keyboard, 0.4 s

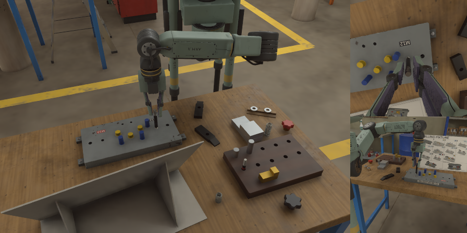R -84 623 775, 1 100 0, 99 -1 12, 19. Base. Camera 731, -2 65 76, 100 2 0

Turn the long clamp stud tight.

> a5 s3 q51
